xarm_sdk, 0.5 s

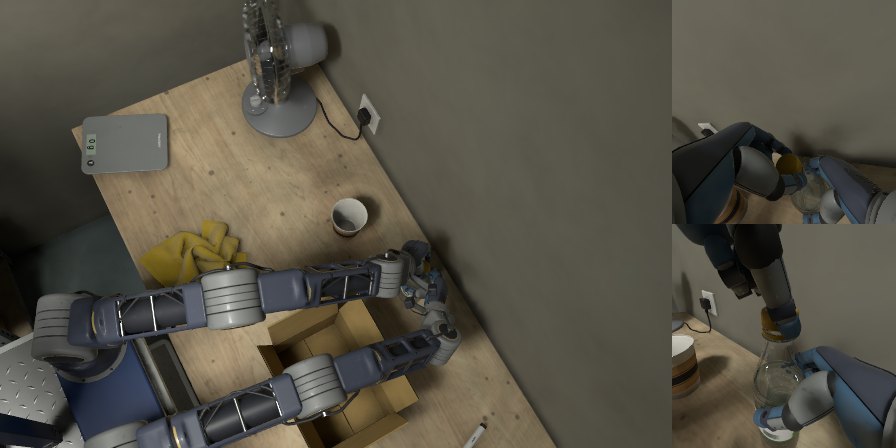R 920 -60 1021, -16 68 -72, 97 25 2, 54, tips 13 8 105, 18 74 107, 3 74 106, -11 73 102. L 920 -59 1116, 29 -33 -90, -73 -68 1, 14, tips 13 -21 104, 14 -58 105, 5 -38 53, -8 -35 48. Camera 422 -280 2505, 25 27 -93, 87 -48 9
right.set_servo_cartesian([919.6, -59.6, 1020.8, 178.7, -44.0, 105.4])
right.set_gripper_position(569)
right.move_thumb(12.9, 7.7, 104.9)
right.move_index(17.8, 74.2, 106.9)
right.move_middle(3.3, 74.4, 105.6)
right.move_ring(-10.6, 72.6, 102.5)
left.set_servo_cartesian([919.9, -59.5, 1115.5, 179.3, -25.9, -46.7])
left.set_gripper_position(143)
left.move_thumb(13.0, -21.4, 104.4)
left.move_index(13.7, -57.6, 105.4)
left.move_middle(5.2, -37.5, 53.2)
left.move_ring(-8.5, -35.2, 47.5)

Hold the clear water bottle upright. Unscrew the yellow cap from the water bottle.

right.set_servo_cartesian([920.4, -60.7, 1021.5, 178.6, -44.0, 105.2])
right.set_gripper_position(414)
right.move_thumb(12.8, 35.9, 99.8)
right.move_index(17.0, 67.7, 107.7)
right.move_middle(4.5, 59.1, 103.5)
right.move_ring(-10.4, 68.5, 102.4)
left.set_servo_cartesian([918.7, -62.6, 1115.3, 179.9, -25.7, -15.3])
left.set_gripper_position(154)
left.move_thumb(12.9, -19.2, 104.5)
left.move_index(13.4, -59.7, 105.4)
left.move_middle(5.2, -37.1, 53.8)
left.move_ring(-8.5, -35.1, 47.8)
